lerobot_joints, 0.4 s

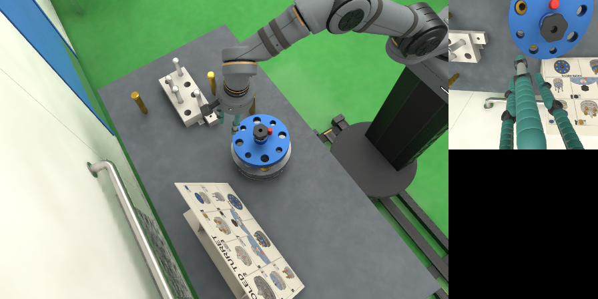R joints 11 2 48 69 -24 65 108, 694 -169 249, 11 -12 -99, -70 70 -16, 45. Torso joints 872. Base. Camera 879 301 1122, -13 -42 -90, -86 50 -11
{"j1.pos": 11.0, "j2.pos": 2.0, "j3.pos": 48.1, "j4.pos": 69.1, "j5.pos": -24.3, "j6.pos": 65.1, "j7.pos": 107.9, "grip.pos": 35, "t1.pos": 872.3, "forward.pos": 0.0, "left.pos": 0.0, "turn_left.pos": 0.0}

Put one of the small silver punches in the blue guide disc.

{"j1.pos": 11.2, "j2.pos": 1.9, "j3.pos": 48.8, "j4.pos": 68.9, "j5.pos": -24.1, "j6.pos": 62.8, "j7.pos": 106.7, "grip.pos": 35, "t1.pos": 872.3, "forward.pos": 0.0, "left.pos": 0.0, "turn_left.pos": 0.0}
